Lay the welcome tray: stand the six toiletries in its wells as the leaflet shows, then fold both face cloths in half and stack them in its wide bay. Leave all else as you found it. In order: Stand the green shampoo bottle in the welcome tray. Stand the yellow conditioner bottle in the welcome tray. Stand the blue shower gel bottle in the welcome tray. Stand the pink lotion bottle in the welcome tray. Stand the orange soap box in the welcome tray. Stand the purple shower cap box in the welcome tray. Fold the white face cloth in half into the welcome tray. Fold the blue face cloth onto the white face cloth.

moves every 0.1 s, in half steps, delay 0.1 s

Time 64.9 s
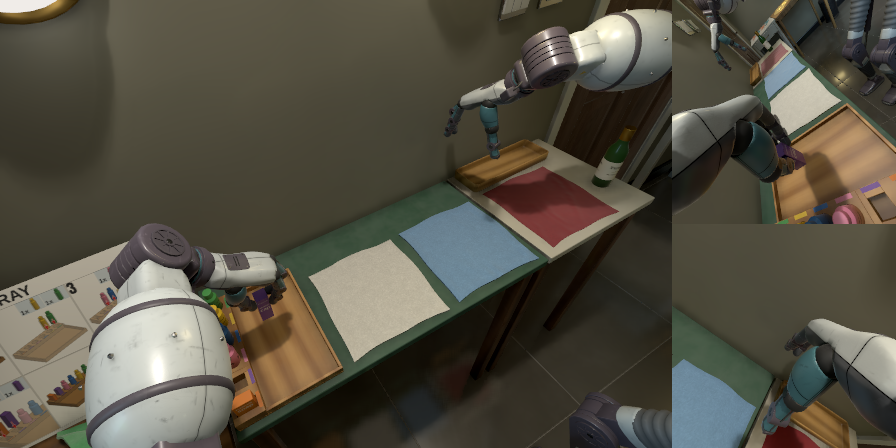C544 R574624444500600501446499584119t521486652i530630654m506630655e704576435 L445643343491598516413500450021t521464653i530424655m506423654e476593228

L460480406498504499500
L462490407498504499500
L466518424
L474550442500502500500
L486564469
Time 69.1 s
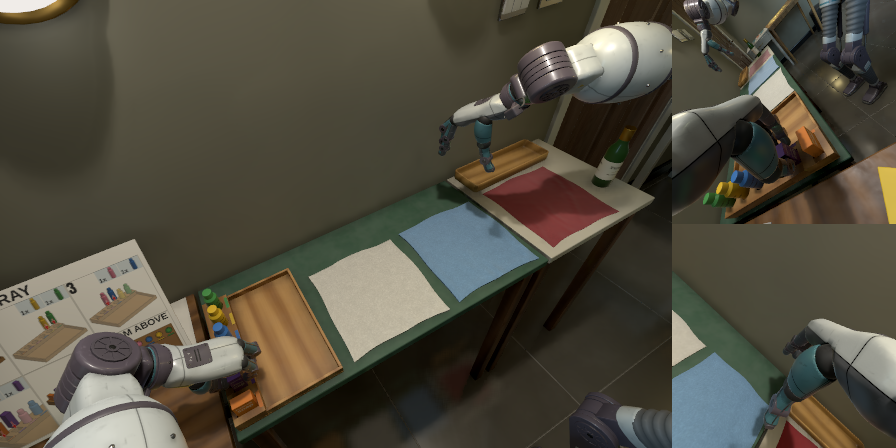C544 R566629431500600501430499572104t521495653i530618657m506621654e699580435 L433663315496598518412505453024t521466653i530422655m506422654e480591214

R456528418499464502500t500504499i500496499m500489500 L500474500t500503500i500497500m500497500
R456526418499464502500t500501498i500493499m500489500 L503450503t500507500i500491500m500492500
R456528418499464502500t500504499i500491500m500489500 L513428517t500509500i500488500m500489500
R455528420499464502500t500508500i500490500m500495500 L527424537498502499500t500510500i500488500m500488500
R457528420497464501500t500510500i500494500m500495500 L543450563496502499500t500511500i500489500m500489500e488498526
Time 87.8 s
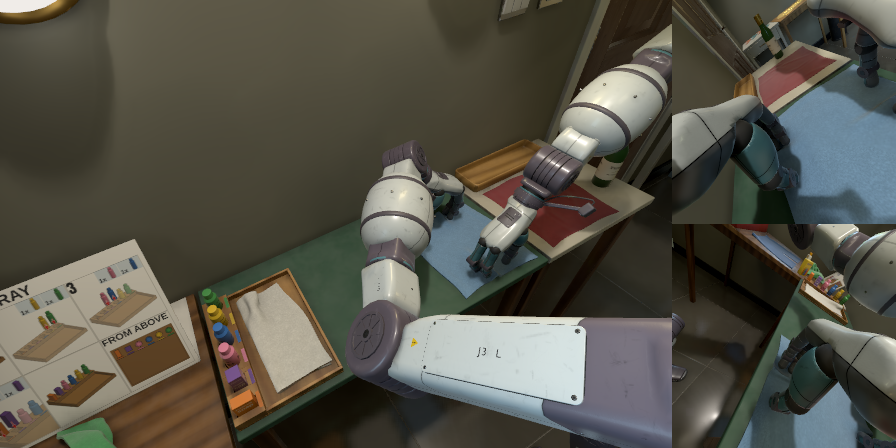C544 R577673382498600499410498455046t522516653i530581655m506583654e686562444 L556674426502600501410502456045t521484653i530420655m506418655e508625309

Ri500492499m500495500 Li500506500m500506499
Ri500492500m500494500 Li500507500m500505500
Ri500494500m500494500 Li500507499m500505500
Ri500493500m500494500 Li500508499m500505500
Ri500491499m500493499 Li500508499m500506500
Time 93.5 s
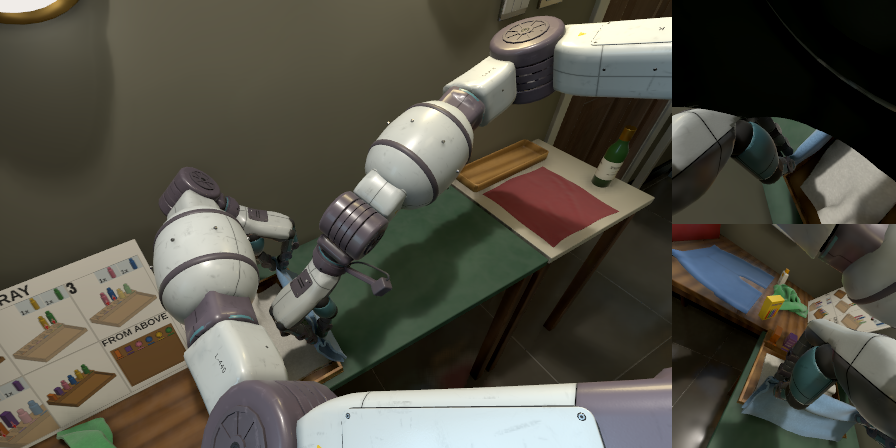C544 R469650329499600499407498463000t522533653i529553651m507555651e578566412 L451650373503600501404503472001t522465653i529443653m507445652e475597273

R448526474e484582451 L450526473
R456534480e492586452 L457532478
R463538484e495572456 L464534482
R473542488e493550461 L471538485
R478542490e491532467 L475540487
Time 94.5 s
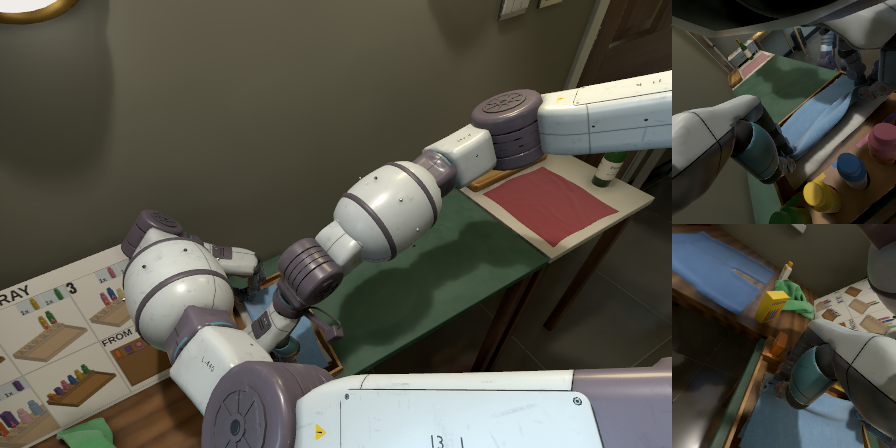C544 R452664320498600499407498463000t522533653i529553651m507555651e570588393 L432664362502600501404503472001t522465653i529443653m507445652e475596277

L500500500
hold
hold
Rt502526494i499491496m499497499 L498498499t501476493m500503498
R502498501t501516497i500503501m499508502 Lt501485496i500500499m499492501
Rt500498500i500526505m498528504 L498498499t499503500i501477504m498472503
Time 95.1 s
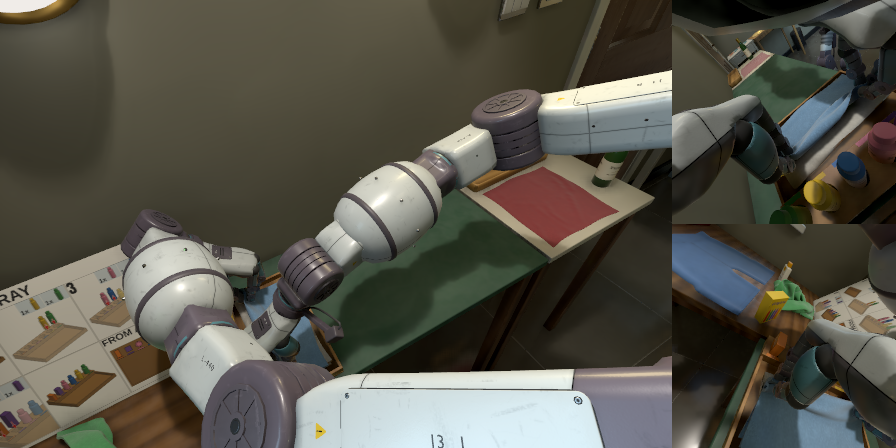C544 R452664320498600499407498463000t522534653i530554652m506556652e570588393 L431663362502600501404502472001t522465653i529443653m507444652e474596277

Rt499484501i500542504m500540503 L498500499t499517501i501465502m499461502
Rt500478501i499539500 L496500499t499522501i500464500m500468501
Rt500484500i500524498m501517499 L496500499t500516501i500478499
Rt500494499m500507499 L497500497t500506500i500489499m500493500
R501496503 L499496497i500497500
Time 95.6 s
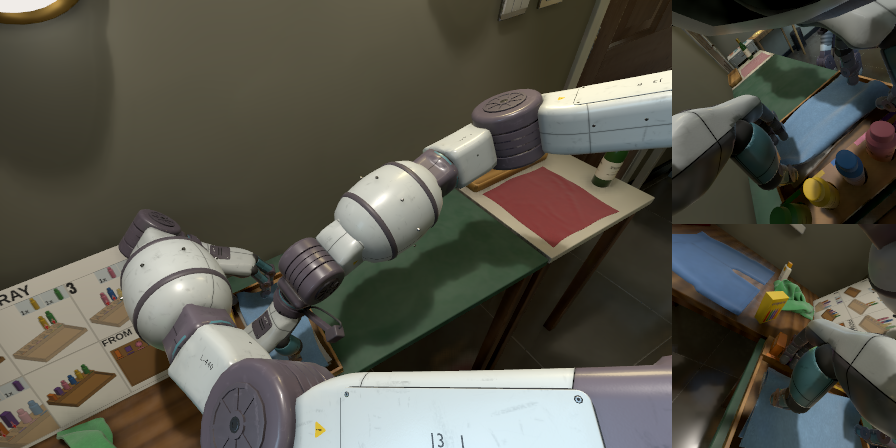C544 R452664320498600499407498463059t521517653i530597654m506596655e570588393 L431663362502600501404502472058t521482653i530404655m506404654e474595278

R505476504 L500476500
R512452507 L505452504t500499500
R532430516t500501500 L520432509e489482479
R556426527500498500500 L539430516500498500500e491486473
R579446542501496498500 L557448525500494500500e497500473
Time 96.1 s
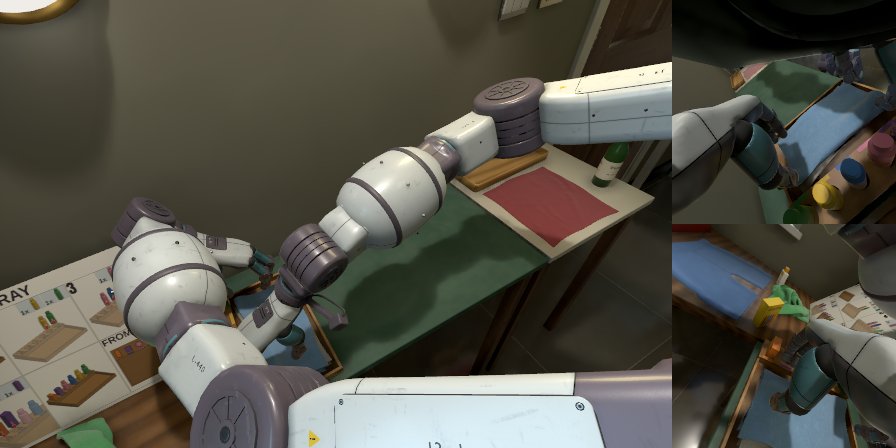C544 R455655322497600499407497463061t521517653i530598654m506599654e572584398 L432654363502600501404502472060t521482653i530402655m506402655e473593275

R594474547499496497500 L571474532498492499500e505514481
R600492552499496497500 L577494535499492497500e508522484
R602494552499496497500 L575496538501492498500
R603494550499496497500 L578498537501492498500
R603496550499494497500 L580496538501492498500
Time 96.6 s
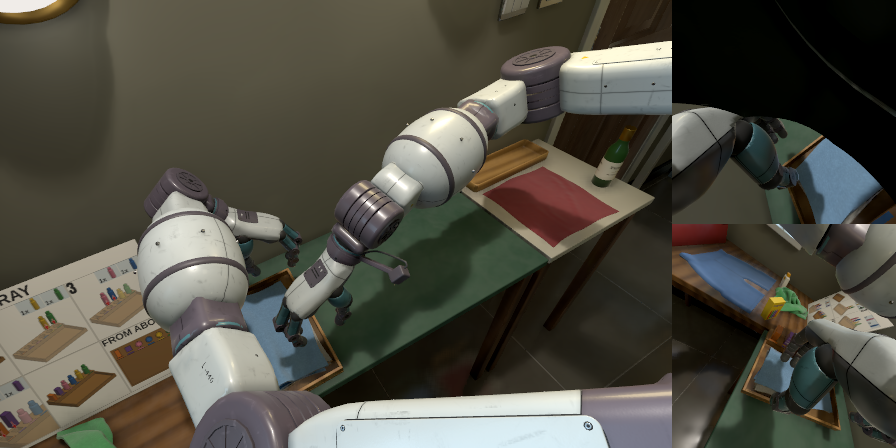C544 R479646334497600499408497460060t521518653i530598654m506599654e591579418 L450647371501600500406501466060t521482653i530402655m506402655e474596269

R603496550 L581496536501492498500
R603496550499496497500 L578496537503492499500
R603496550501496498500 L578496537503492499500
R603496550501494496500 L578498537501492498500e508516507
R601496550 L578496537501492498500e507514511
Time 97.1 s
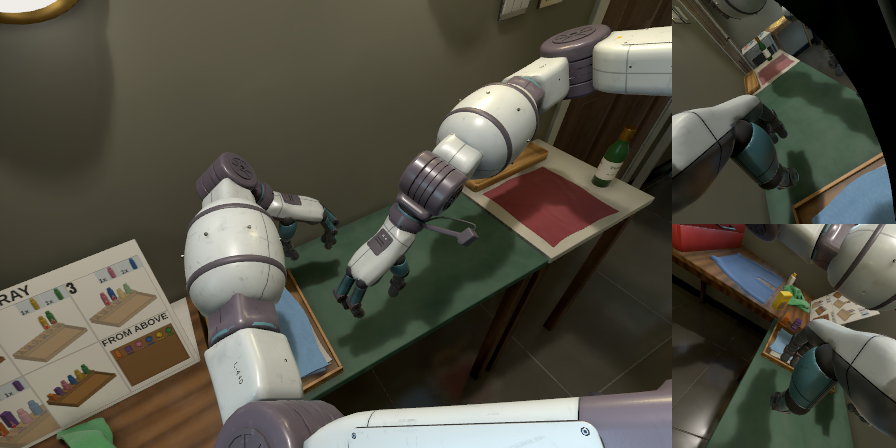C544 R506645346496600499410496457060t521518653i530598654m506599654e616577434 L471646381501600501409501459060t521482653i530402655m506402655e477602269

R597496548499496497500 L574496536501494498500e510514512
R581496540499496497500 L560498528501494498500
R559496530 L544498520
R531500515 L522502510
L506500502
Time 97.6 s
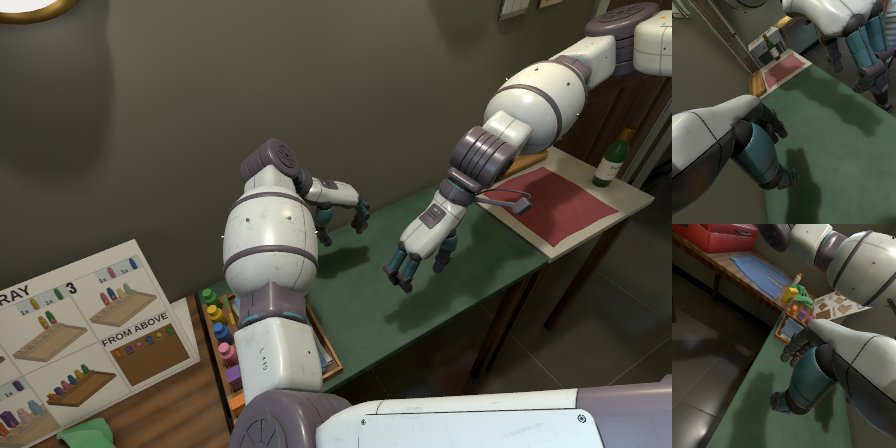C544 R529643357497600499411497454060t521518653i530598654m506599654e640572442 L489645389501600500411501454060t521482653i530402655m506402655e479605272

hold
R498502499
hold
hold
R502500501
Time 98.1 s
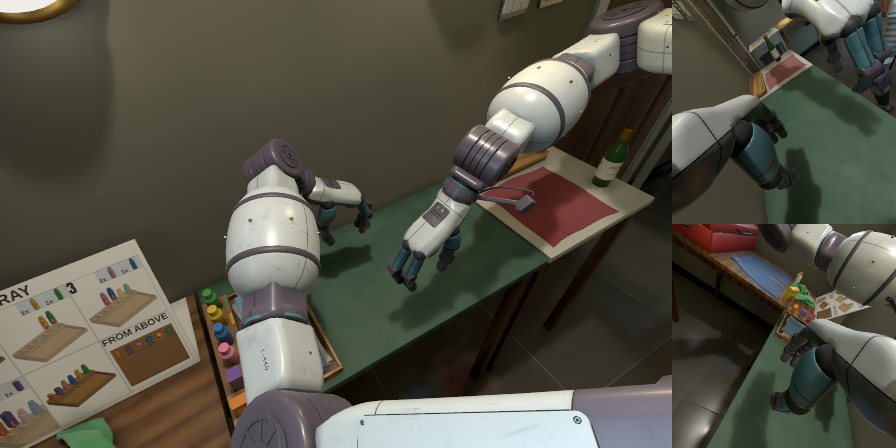C544 R530643357498600499411498454060t521518653i530598654m506599654e641572443 L489645389502600501411502454060t521482653i530402655m506402655e479605272

L500500500
hold
hold
hold
hold
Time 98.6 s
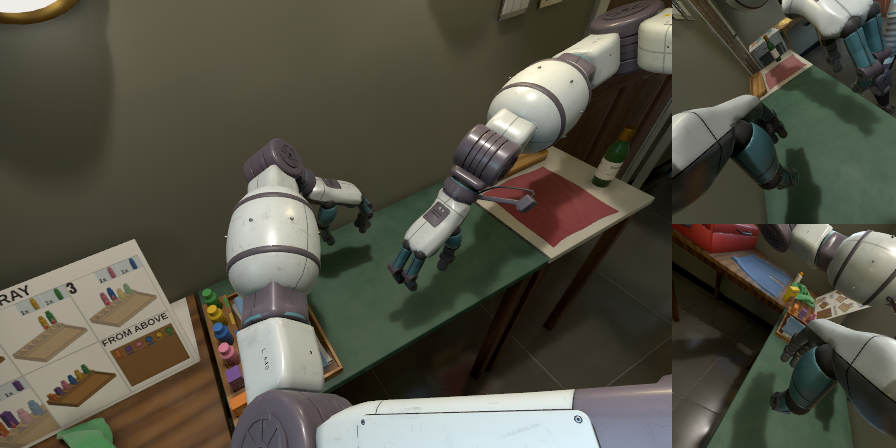C544 R530643357498600499411498454060t521518653i530598654m506599654e641572443 L489645389502600501411502454060t521482653i530402655m506402655e479605273

hold
hold
hold
hold
hold
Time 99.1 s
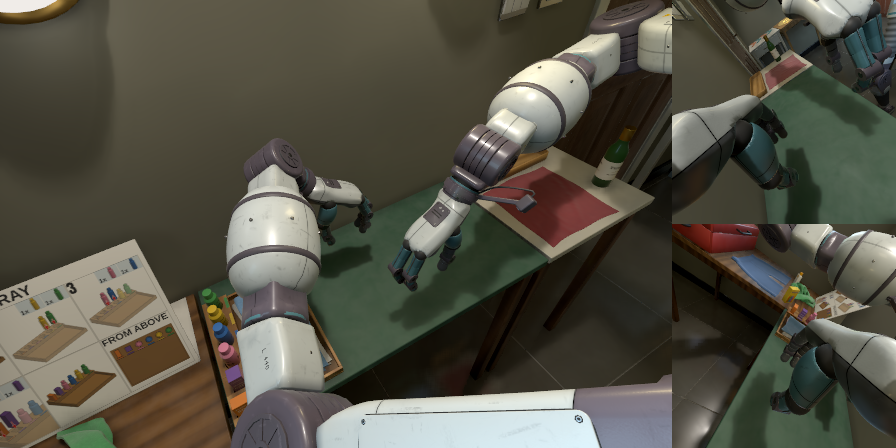C544 R530643357498600499411498454060t521518653i530598654m506599654e641572443 L489645389502600501411502454060t521482653i530402655m506402655e479605273

done
